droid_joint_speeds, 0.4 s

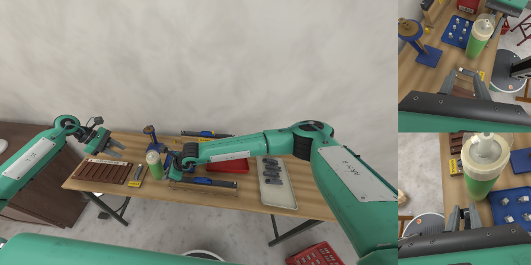R joints 79 7 -107 98 -108 38 6, 454 198 84, -1 59 -81, 100 1 0, 20. L joints 8 63 -3 104 -79 84 -64, 501 405 166, 11 -63 -77, -98 -18 0, 38. Torso joints 684. Base. Camera 137 13 678, 71 8 -70, 11 -99 0

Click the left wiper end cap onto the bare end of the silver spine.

[-0.06, 0.05, -0.03, 0.00, -0.06, -0.04, -0.02, 1.00, 0.00, 0.00, 0.00, 0.00, 0.00, 0.00, 0.00, 0.65, 0.000, 0.000, 0.000, 0.000]
